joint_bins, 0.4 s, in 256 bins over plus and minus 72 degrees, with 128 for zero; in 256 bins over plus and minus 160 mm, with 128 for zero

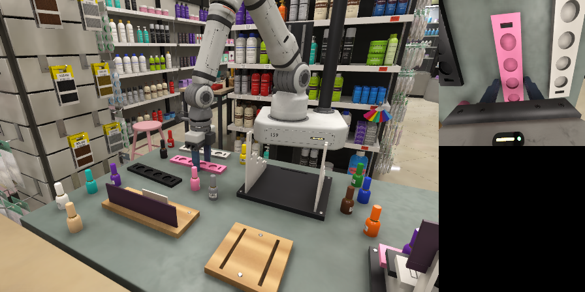R joints 36 34 124 0 22 65, 405 -253 12, 0 0 -100, -98 20 0, 55. Torso joints 487. Base. Camera 1072 13 366, -88 -27 -38, -29 96 -1

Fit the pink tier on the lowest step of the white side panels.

128 128 128 128 128 128 79 128 128 128 128
